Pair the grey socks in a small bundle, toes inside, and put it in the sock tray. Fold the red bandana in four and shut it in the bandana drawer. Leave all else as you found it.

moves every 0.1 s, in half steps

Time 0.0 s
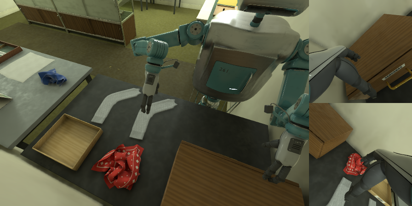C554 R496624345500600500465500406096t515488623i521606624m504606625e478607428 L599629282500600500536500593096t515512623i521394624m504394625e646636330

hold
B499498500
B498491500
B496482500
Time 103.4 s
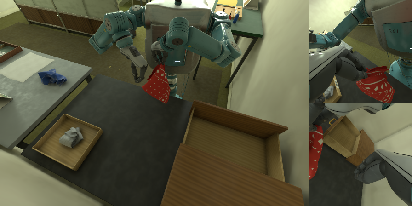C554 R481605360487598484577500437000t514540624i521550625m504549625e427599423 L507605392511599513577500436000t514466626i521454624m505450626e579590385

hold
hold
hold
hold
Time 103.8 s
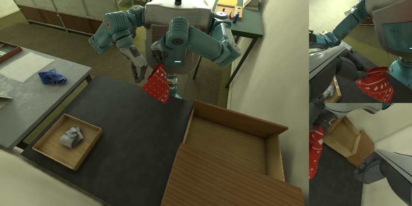C554 R481605360487598484577500437000t514540624i521550625m504549625e427599423 L507605392511599513577500436000t514466626i521454624m505450626e579590385

hold
hold
hold
hold
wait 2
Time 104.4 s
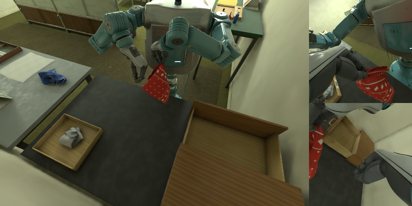C554 R481605360487598484577500437000t514540624i521550625m504549625e427599423 L507605392511599513577500436000t514466626i521454624m505450626e579590385

hold
hold
hold
hold
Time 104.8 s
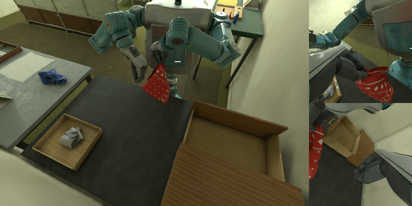C554 R481605360487598484577500437000t514540624i521550625m504549625e427599423 L507605392511599513577500436000t514466626i521454624m505450626e579590385

hold
hold
hold
hold
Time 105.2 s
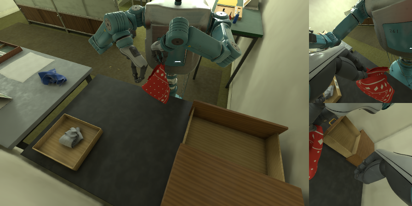C554 R481605360487598484577500437000t514540624i521550625m504549625e427599423 L507605392511599513577500436000t514466626i521454624m505450626e579590385

hold
hold
hold
hold
hold
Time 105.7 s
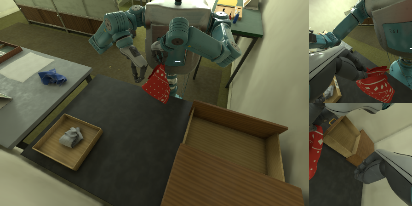C554 R481605360487598484577500437000t514540624i521550625m504549625e427599423 L507605392511599513577500436000t514466626i521454624m505450626e579590385

hold
hold
hold
hold
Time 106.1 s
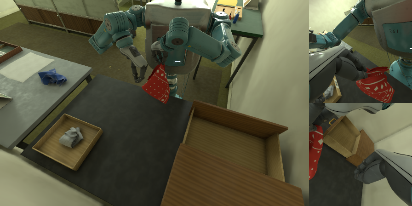C554 R481605360487598484577500437000t514540624i521550625m504549625e427599423 L507605392511599513577500436000t514466626i521454624m505450626e579590385

hold
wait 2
R494506505503506495500t501501500i500499500m500501500
R486510511510514490500t501490501i500511502m499512502
R479514515513520484500t501475502i502527502m499524502
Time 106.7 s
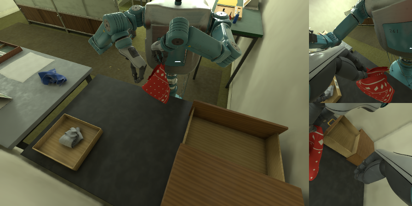C554 R480606362490599487574499433000t515538624i521552626m504552625e426600424 L507605392511599513577500436000t514466626i521454624m505450626e579590385

R475518517515522480500t501468501i500531501m500533501
R475520520516522479500t500476499i499521499m500523499
R475518520516524479500i499515498m501515499
R475518520515524480500t500495499m500507499
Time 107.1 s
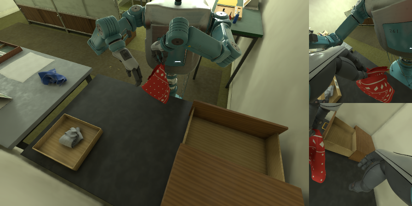C554 R475610366504600499561497421060t515508624i521582626m504584626e421605429 L507605392511599513577500436000t514466626i521454624m505450626e579590385

R475520520515524480500i500505499
R478520520516522482500
R481520521516522482500
R488520520515522480500
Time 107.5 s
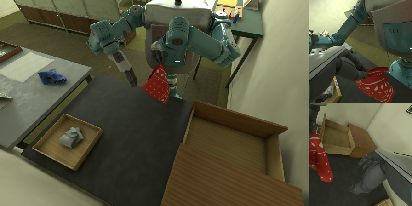C554 R471614371519598508547498411066t515506624i521587625m504587626e417610436 L507605392511599513577500436000t514466626i521454624m505450626e579590385

R495522519512522480500
R501520517508520481500
R507520518505520481500
R512520518505520481500
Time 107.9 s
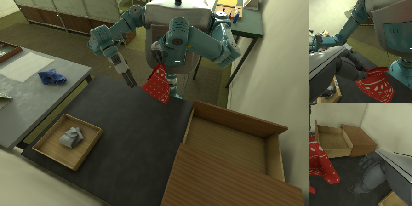C554 R472618375535593510532498405066t515506624i521587625m504588625e413615443 L507605392511599513577500436000t514466626i521454624m505450626e579590385

R516522520505518481500
R518522519505518481500
R518524519505520481500
R517522517505520481500
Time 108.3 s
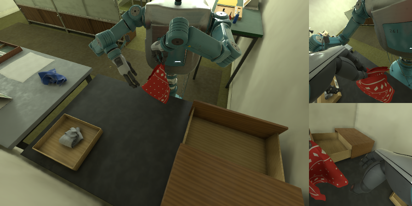C554 R476623379549587507517498402066t515506624i521587625m504588625e412621450 L507605392511599513577500436000t514466626i521454624m505450626e579590385

R518522519505518481500
R515520516503516482500
R511516514503514485500
R506510508502508493500
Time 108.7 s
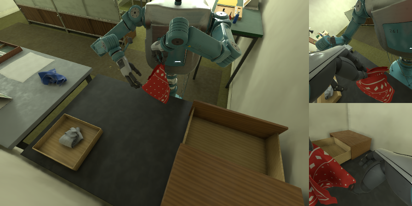C554 R480627382561579503505499400066t515506624i521587625m504588625e411626456 L507605392511599513577500436000t514466626i521454624m505450626e579590385

R503504503
R500500500500500500500
R500500500
R503502500
R513516500
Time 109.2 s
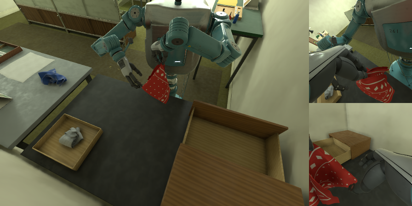C554 R480627383562579502504500400066t515506624i521587625m504588625e411626457 L507605392511599513577500436000t514466626i521454624m505450626e579590385

R524530501
R530538502
R530538502
R528536503
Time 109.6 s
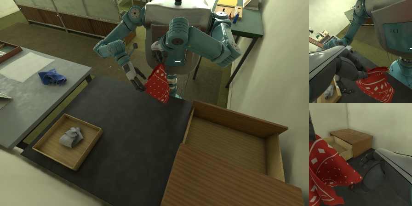C554 R486635383561579502504500400066t515506624i521587625m504588625e413630457 L507605392511599513577500436000t514466626i521454624m505450626e579590385

R525532503
R516520500
hold
R500500500
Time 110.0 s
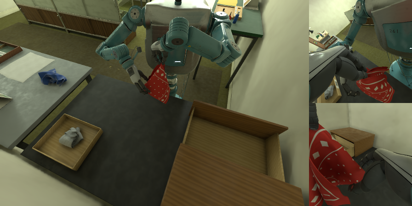C554 R489639383562579502504500400066t515506624i521587625m504588625e415633457 L507605392511599513577500436000t514466626i521454624m505450626e579590385

Rt500504500i500497500m500497500
Rt500506500i500495500m500495500
Rt500506500i500495500m500495500
Rt500505500i500495500m500495500
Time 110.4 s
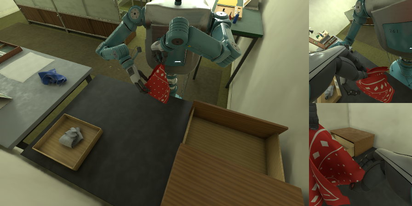C554 R489639383562579502504500400056t515512624i521582625m504583626e415633457 L507605392511599513577500436000t514466626i521454624m505450626e579590385

Rt500504500i500495500m500495500
Rt500504500i500495500m500495500
Rt500504500i500495500m500495500
Rt500504500i500495500m500494500
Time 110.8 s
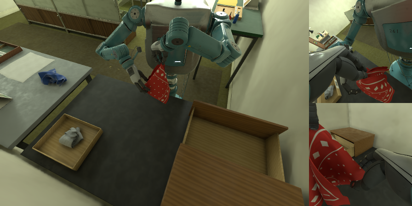C554 R489639383562579502504500400045t515516624i521576625m504576626e415633457 L507605392511599513577500436000t514466626i521454624m505450626e579590385

Rt500504500i500495500m500495500
Rt500504500i500495500m500494500
Rt500504500i500495500m500494500
Rt500504500i500495500m500494500
